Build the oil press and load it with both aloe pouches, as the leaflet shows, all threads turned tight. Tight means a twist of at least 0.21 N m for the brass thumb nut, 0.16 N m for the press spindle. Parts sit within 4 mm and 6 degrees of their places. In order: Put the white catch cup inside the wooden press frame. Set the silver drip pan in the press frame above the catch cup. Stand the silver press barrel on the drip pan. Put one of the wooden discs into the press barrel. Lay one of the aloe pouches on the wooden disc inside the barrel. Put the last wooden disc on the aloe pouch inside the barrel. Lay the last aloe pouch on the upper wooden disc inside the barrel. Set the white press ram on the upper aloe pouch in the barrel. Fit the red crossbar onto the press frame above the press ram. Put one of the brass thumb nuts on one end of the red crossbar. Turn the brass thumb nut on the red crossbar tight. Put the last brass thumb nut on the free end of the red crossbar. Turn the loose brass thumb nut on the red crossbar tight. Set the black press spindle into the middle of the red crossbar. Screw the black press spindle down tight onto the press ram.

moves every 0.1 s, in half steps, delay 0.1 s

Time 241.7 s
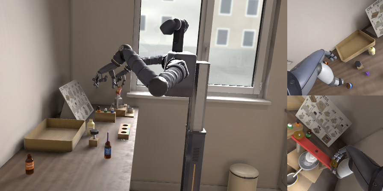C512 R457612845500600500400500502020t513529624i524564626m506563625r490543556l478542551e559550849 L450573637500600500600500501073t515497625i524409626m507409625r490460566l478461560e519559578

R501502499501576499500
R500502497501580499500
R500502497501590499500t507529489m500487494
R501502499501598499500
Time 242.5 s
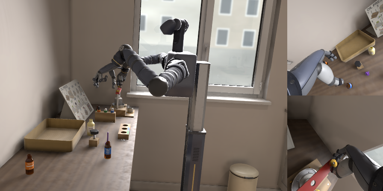C512 R457612845499600499482500598020t515528624i524564626m506563624r490543556l478542551e534550848 L450573637500600500600500501073t515497625i524409626m507409625r490460566l478461560e519558578

R499502499500608497500e405498475 Le501496499
R499502499500608497500
R499502499501608499500
R499502499500604497500e438502474
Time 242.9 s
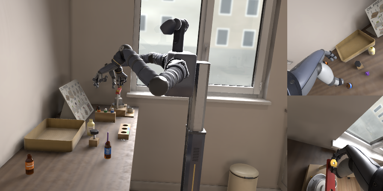C512 R457612844499600500559501581020t515528624i524564626m506563624r490543556l478542551e516551843 L450573637500600500600500501073t515497625i524409626m507409625r490460566l478461559e519558578

R500502500499588499500e453488478 Le500498500
R500502500499564499500t504518494i498489496m499493497
R500502500500532500500t501503500i500498500m500499500
Rt500499500i500501500m500501500
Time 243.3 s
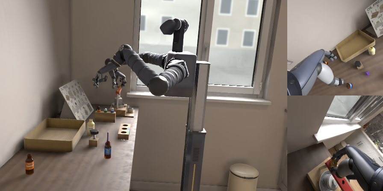C512 R457612844500600500593500536021t515528624i524564626m506563624r490543556l478542551e510550840 L450573637500600500600500501073t515497625i524409626m507409625r490460566l478461560e519558578

Rt500498500i500502500m501502500
R500502500499500499500t500497500i499503500m500503500
Rt500495500i499508500m500506500r500499501l500499501
Rt500495500i500506499m500507500r500500503l500500503
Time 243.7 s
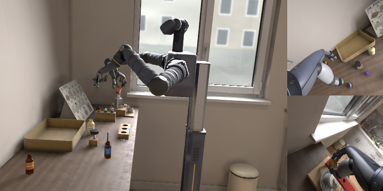C512 R457612844500600500594500534027t515525624i524568626m507566625r490543556l478542551e510550839 L450573637500600500600500501073t515497625i524409626m507409625r490460566l478461559e519558578

Rt500498500m500504500r500499504l500499504
R500498500500488500500r500497504l501497504
R500500500500462500500m500500501r500498505l501498504e513490507
R501500501500434500500i500499500r500500504l501499504 Le499504501
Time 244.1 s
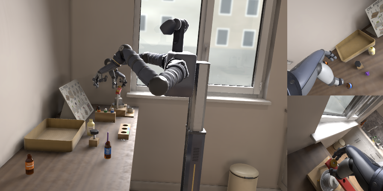C512 R457612844500600500591500541036t515522624i524573625m506572625r490540561l479539556e511549840 L450573637500600500600500501073t515497625i524409626m507409625r490460566l478461560e519557578

R501498501500410500500r500501503
R501498501500396500500r500500502
R500498500499392501500l500500501
R501500501500390500500r500499501
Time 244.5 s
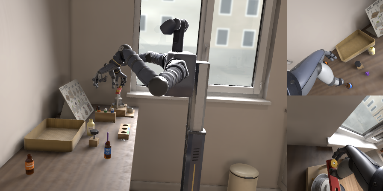C512 R457612845500600500543500590035t515522624i524572625m507572626r490541565l479539559e523549845 L450573637500600500600500501073t515497625i524409626m507409625r490460566l478461560e519558578

R501500501500390500500
R500500500500392500500
R500500500500392500500
R500500500499392501500e599510504
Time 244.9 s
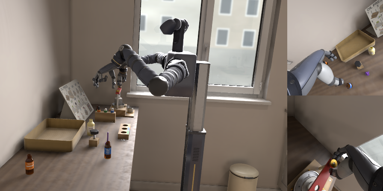C512 R457612845501600500463500593035t515522624i524572625m507572626r490540566l479539560e544550849 L450573637500600500600500501073t515497625i524409626m507409625r490460566l478461560e519558578

R501500501499396501500
R501500501499402501500
R500500503497414500500
R499500501497424500500
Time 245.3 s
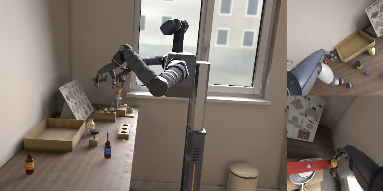C512 R457612845501600501409501541035t515522624i524572625m507572626r490540566l479539560e558551849 L450573637500600500600500501073t515497625i524409626m507409625r490460566l478461559e519559578

R497500503499428501500
R499500504500428500500
R500500503500428500500
R500500500499428501500
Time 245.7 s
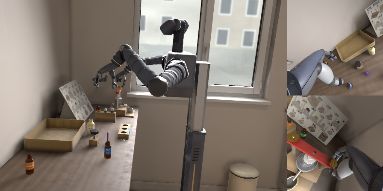C512 R457612845501600500401501487035t515522624i524572625m507572626r490540566l479539560e557550849 L450573637500600500600500501073t515497625i524409626m507409625r490460566l478461559e519559578

R500500500499422501500
R499498499501414501500
R497498497501408501500
R499500499500398500500
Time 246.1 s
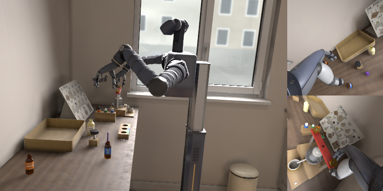C512 R457612845500600501426501433035t515522624i524572625m507572626r490540566l479539560e546550849 L450573637500600500600500501073t515497625i524409626m507409625r490460566l478461560e519559578

R499500499500400500500t500505500i500496500m500494500e404496491
R499500499500414500500
R500500500500440500500i500495500m500494500
Rt500504500i500496500m500494500
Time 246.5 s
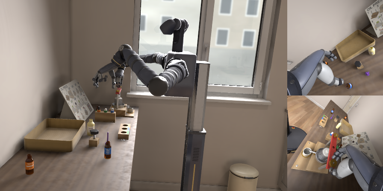C512 R456612845500600500484500401027t515526624i524568625m506566626r490540566l479539560e529550847 L450573637500600500600500501073t515497625i524409626m507409625r490460566l478461560e519558578

R503500500500494500500t500504500i499500500m500500499
Rt500506498i499498499m500497498
Rt501516495i499492498m499492496r500501498l500500498
R500500500501516499500t503525491i499487496m499486494r500500497l501500497
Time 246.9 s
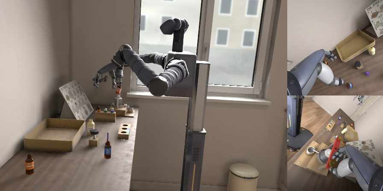C512 R456612845499600500491500400024t515528624i523567625m506566625r490540566l479539560e528550847 L450573637500600500600500501073t515497625i524409626m507409625r490460566l478461560e519558578

R500500500501544499500i498487496m499486494
R503500500500574500500t503525491i498487496m500487495r500500497l501501497
R503500500500596500500t503526491i497487496r500500497
R503500500500602500500t504527490i497486496m500487495l500500498
